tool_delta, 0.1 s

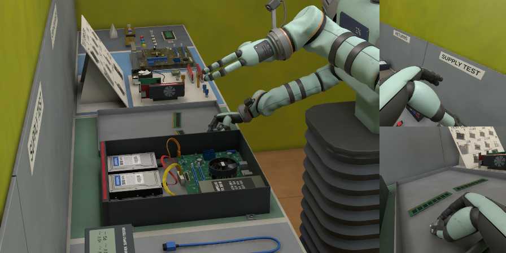R 55 885 1894, -54 57 -62, -75 0 66, 4, tips 14 29 104, 13 52 105, 6 38 53. L 45 410 1202, -82 46 35, 41 4 91, 81, tips 13 10 103, 18 -89 104, 3 -89 105. Base. Camera 898, -1 41 91, 100 2 0

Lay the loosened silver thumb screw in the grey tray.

R500500500500500500501t500499500i500502500m500500500 L500500500500500500500 B500500500
